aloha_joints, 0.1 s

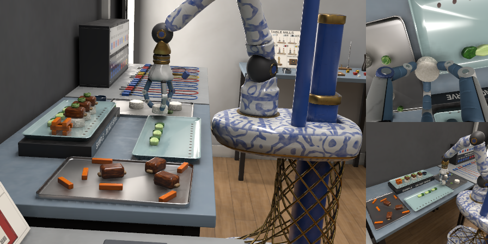R joints -47 17 -38 122 15 45 -50, 421 85 60, 0 0 -100, 66 75 1, 46, tips 0 -32 146, 28 15 146, -26 15 146. Torso joints 499. Base. Camera 291 1780 450, 3 -97 -26, -100 -4 5
[-0.820, 0.303, -0.671, 2.121, 0.268, 0.794, -0.871, 0.32, 0.000, -0.032, 0.146, 0.028, 0.015, 0.146, -0.026, 0.015, 0.146, 0.499, 0.000, 0.000, 0.000]

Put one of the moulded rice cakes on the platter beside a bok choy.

[-0.993, 0.266, -0.657, 2.166, 0.241, 0.780, -0.560, 0.22, 0.000, -0.027, 0.145, 0.020, 0.012, 0.144, -0.019, 0.012, 0.144, 0.499, 0.000, 0.000, 0.000]
